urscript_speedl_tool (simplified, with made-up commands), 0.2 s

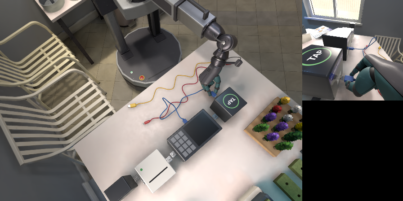R 196 859 330, 25 86 -45, -89 2 -45, 0, tips 17 32 122, 16 60 122, 7 32 70, -8 29 64, -17 31 56. Base. Camera 906, -10 94 33, 99 10 0

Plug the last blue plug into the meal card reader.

speedl(in_tool([0.024, -0.005, 0.015, -0.01, -0.05, 0.05]), a=5)
rq_move(254)
set_thumb([0.000, 0.000, 0.000])
set_index([0.000, 0.000, 0.000])
set_middle([0.000, 0.000, 0.000])
set_ring([0.000, 0.000, 0.000])
set_little([0.000, 0.000, 0.000])
set_base([0.000, 0.000, 0.00])
